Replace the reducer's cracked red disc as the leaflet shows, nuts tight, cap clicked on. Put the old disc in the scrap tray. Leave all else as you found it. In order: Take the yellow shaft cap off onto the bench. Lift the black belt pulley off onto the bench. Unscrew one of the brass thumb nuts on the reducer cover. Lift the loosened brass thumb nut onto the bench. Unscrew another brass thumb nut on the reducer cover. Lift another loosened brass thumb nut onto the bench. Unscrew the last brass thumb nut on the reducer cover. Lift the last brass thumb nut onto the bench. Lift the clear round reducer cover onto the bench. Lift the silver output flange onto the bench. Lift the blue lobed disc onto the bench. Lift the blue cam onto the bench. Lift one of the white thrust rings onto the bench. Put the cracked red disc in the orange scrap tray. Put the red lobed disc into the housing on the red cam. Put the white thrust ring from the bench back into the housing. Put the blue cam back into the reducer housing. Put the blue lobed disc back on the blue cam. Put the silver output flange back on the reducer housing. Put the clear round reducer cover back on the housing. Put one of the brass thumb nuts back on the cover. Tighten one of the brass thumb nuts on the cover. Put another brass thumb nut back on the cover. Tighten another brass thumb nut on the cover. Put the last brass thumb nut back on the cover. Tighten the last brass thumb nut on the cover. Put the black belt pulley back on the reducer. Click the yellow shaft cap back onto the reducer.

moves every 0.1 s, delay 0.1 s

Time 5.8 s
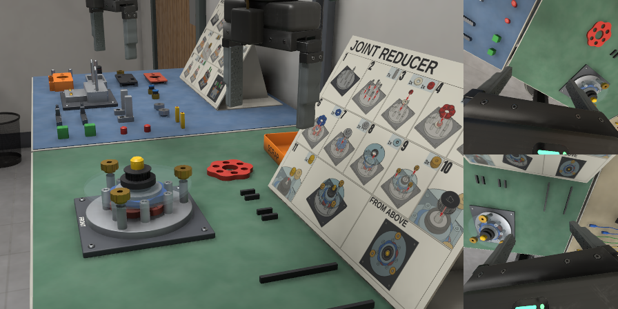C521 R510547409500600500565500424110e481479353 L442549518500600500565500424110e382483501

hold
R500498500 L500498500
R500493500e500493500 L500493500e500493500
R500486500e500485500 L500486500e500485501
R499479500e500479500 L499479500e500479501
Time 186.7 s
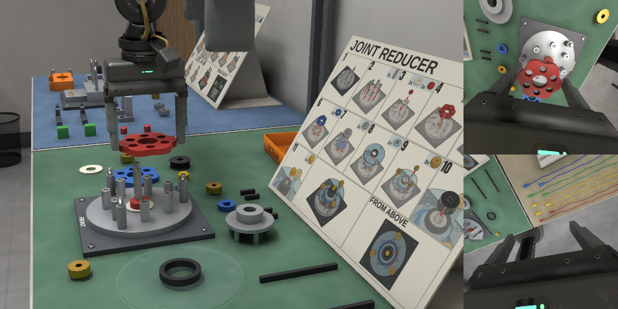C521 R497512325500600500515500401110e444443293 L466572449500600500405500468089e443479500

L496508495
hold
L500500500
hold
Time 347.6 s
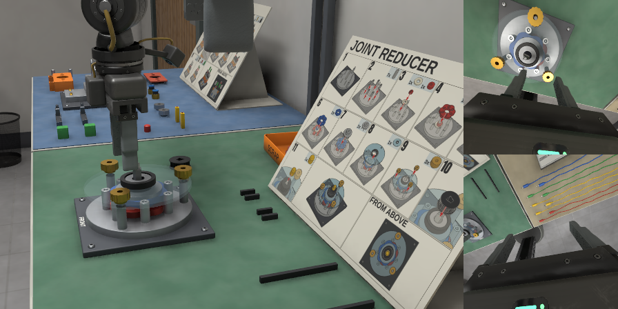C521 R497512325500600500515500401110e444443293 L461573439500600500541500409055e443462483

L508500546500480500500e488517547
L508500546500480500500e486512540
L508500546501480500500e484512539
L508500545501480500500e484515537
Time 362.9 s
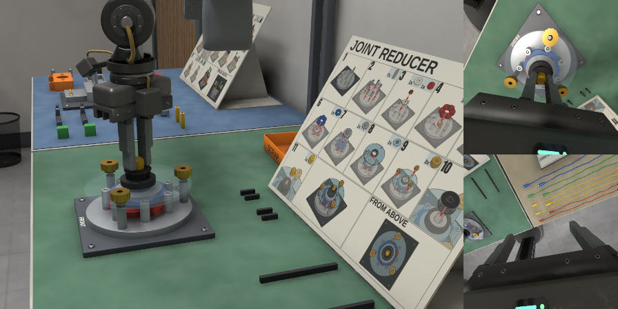C521 R497512325500600500515500401110e444443293 L463579447500600500566500575019e445484500

L500500500
L500499500
L500498500
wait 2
L500499500
L500500500500500500517
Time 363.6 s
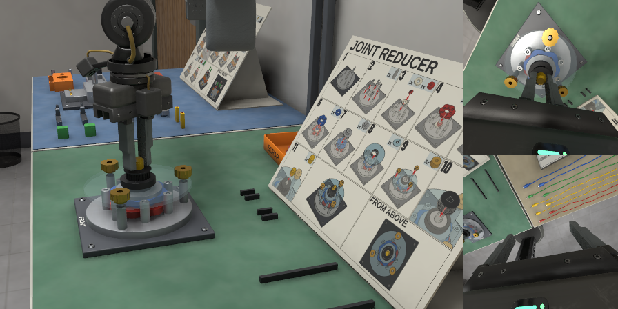C521 R497512325500600500515500401110e443443293 L463579447500600500566500575019e445484500

hold
hold
hold
hold
hold
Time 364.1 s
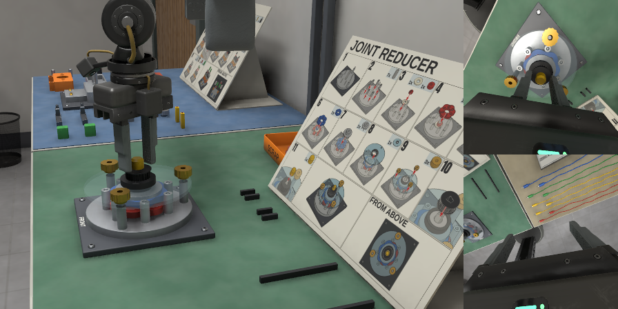C521 R497512325500600500515500401110e444443293 L463579447500600500566500575036e445484500

L499498500
L499491500
L500482500500500500540
L500471500500500500540
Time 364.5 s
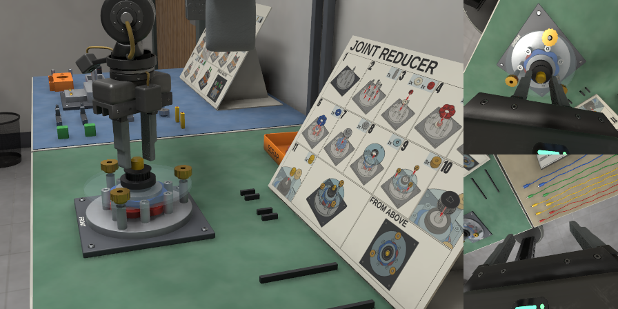C521 R497512325500600500515500401110e444443293 L463577448500600500566500575036e445483500

L498462501500500500540
L491459504500500500540e484467506
L483460508500500500527e477459508
L472468514e474464514
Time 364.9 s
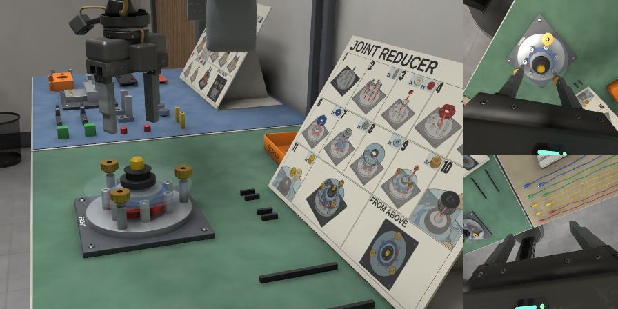C521 R497512325500600500515500401110e444443293 L462563448500600500566500575067e440473502

L465476517e474476520
L470485515
L480491510
L490496505
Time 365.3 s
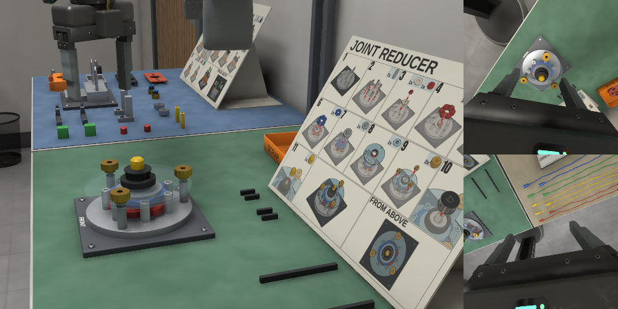C521 R497512325500600500515500401110e444443293 L449552454501600500566500575080e430462508

L497499501
hold
hold
hold
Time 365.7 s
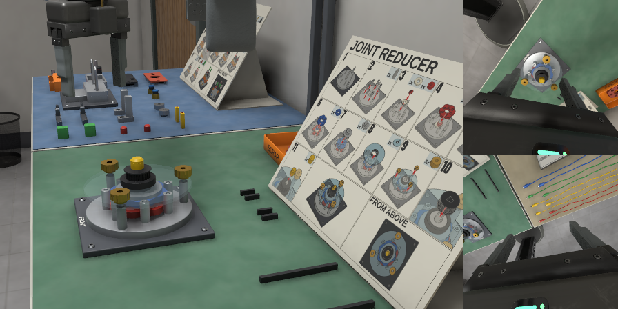C521 R497512325500600500515500401110e444443293 L447551455500600500566500575080e428461510

hold
hold
hold
hold
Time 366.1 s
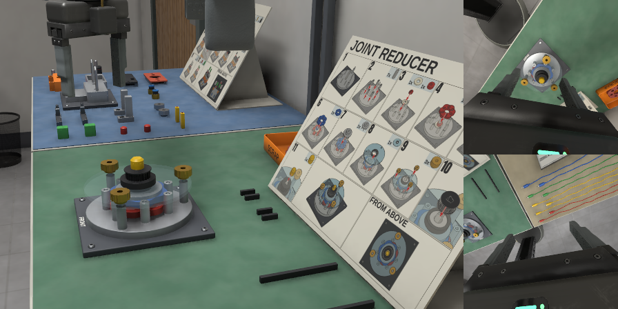C521 R497512325500600500515500401110e444443293 L447551455500600500566500575080e428461510

hold
hold
hold
hold
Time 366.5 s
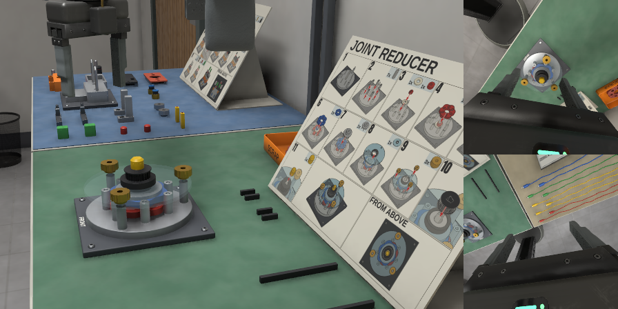C521 R497512325500600500515500401110e444443293 L447551455500600500566500575080e429461510

hold
hold
hold
hold
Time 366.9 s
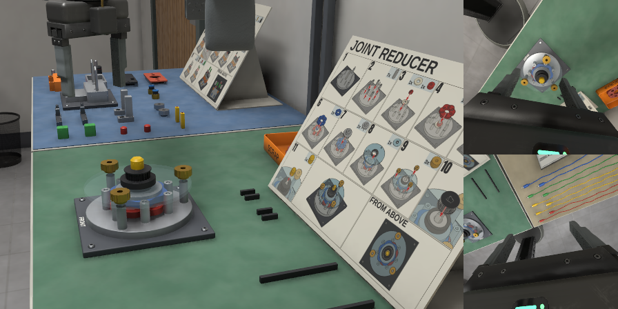C521 R497512325500600500515500401110e444443293 L447551455500600500566500575080e429461510

done
